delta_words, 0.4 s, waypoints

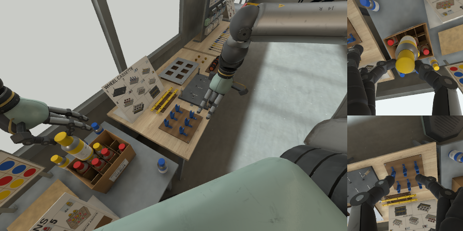R 186 428 405, 0 100 0, -65 0 -76, 37, tips 0 -28 145, 23 102 129, 0 26 147, -23 100 132. L -342 352 191, 10 99 3, -81 10 -57, 28, tips 0 24 145, 23 -78 145, 0 -21 146, -23 -78 145. Base. Camera 803, 0 79 61, 100 0 0

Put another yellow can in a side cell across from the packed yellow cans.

R away 1 close 1t500500500i500500500m500500500r500503497 L left 2 down 139 near 2 tipaway 0 close 15t500487496i500500500m500519493r500500500 B500500500
